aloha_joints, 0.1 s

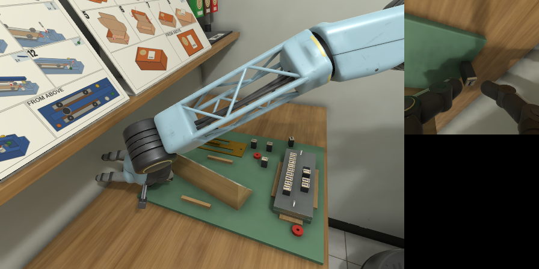R joints -17 81 16 35 -61 54 30, 1066 241 61, 50 -37 -78, 84 42 34, 24, tips 0 -25 176, 30 124 157, 0 22 178, -30 125 157. Torso joints 625. Camera 696 589 511, 37 -74 -56, -91 -40 -8
[-0.298, 1.420, 0.273, 0.618, -1.061, 0.945, 0.520, 0.16, 0.000, -0.025, 0.176, 0.030, 0.124, 0.157, 0.000, 0.022, 0.178, -0.030, 0.125, 0.157, 0.625]

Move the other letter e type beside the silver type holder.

[-0.301, 1.442, 0.268, 0.597, -1.060, 0.938, 0.520, 0.16, 0.000, -0.025, 0.176, 0.030, 0.124, 0.157, 0.000, 0.022, 0.178, -0.030, 0.124, 0.158, 0.625]
